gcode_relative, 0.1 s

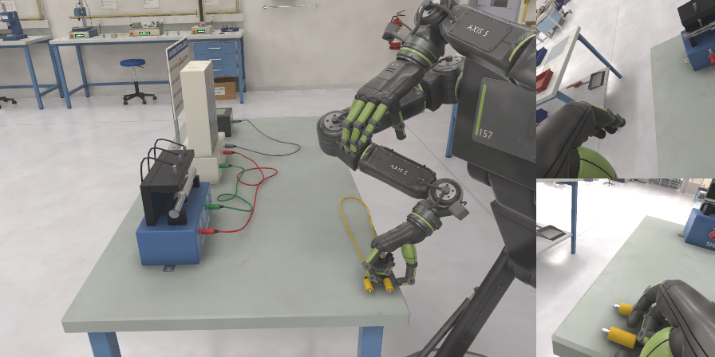R 398 31 881, 32 35 -88, 90 -41 17, 14, tips 17 26 106, 17 68 108, 6 44 74, -10 40 66, -21 39 59. L 427 -10 1188, 0 0 -100, -100 0 0, 96, tips 15 12 123, 21 -106 124, 4 -106 125, -13 -107 122, -28 -104 102. Base. Camera 885 579 1446, -36 -84 -41, -91 40 -3

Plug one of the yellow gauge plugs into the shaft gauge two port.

T1 G91 G1 X0.0 Y0.0 Z0.0 A0.0 B0.0 C0.0 S9.3
T1 M100 (thumb) 0.4 5.2 0.0
T1 M100 (index) 0.5 -4.8 -0.4
